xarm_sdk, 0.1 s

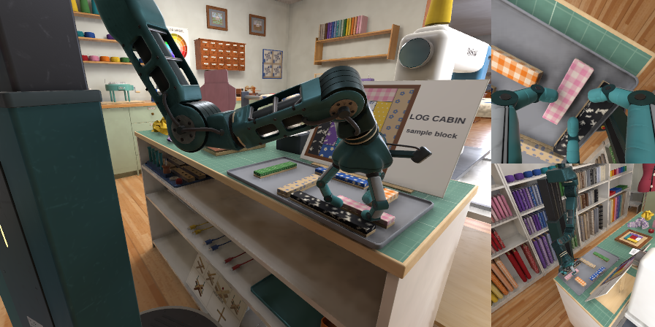R 176 -474 22, 9 -6 -99, -85 51 -11, 51, tips 0 -34 138, 29 17 139, -29 17 138. Base. Camera -315 -451 261, 87 39 -31, 41 -91 -1
arm.set_servo_cartesian([175.9, -474.5, 22.2, -173.7, 0.0, -121.1])
arm.set_gripper_position(292)
arm.move_thumb(0.0, -33.6, 138.3)
arm.move_index(29.0, 16.8, 138.5)
arm.move_middle(-29.3, 16.9, 138.2)
base.move(0.0, 0.0, 0.0)

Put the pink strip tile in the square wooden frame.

arm.set_servo_cartesian([182.3, -478.0, 21.0, -179.1, 0.1, -121.1])
arm.set_gripper_position(295)
arm.move_index(29.7, 17.0, 138.0)
arm.move_middle(-29.6, 17.0, 138.3)
base.move(-0.1, 0.0, 0.0)
